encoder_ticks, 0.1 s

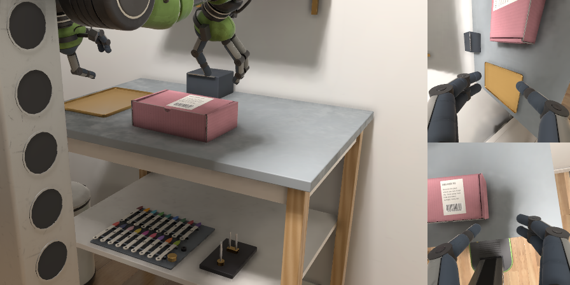R joints 4 -27 126 42 -82 80, 372 -168 941, 36 -1 -93, -4 -100 -1, 61, tips 0 -39 145, 12 38 147, -12 38 147. L joints -9 -34 127 -1 -83 7, 365 189 932, 76 -4 -64, -64 3 -76, 59, tips 0 39 145, 12 -38 147, -12 -38 147. Torso joints 742. Base. Camera -609 -677 1170, 83 45 -34, 48 -88 2
2099,1743,3479,2522,1116,2962,61,0,-39,145,12,38,147,-12,38,147,1945,1656,3490,2037,1109,2123,59,0,39,145,12,-38,147,-12,-38,147,742,0,0,2048

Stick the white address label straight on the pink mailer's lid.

2108,1737,3485,2520,1114,2952,61,0,-39,145,12,38,147,-12,39,147,1945,1657,3490,2037,1108,2123,60,0,39,145,12,-38,147,-12,-38,147,742,0,0,2048
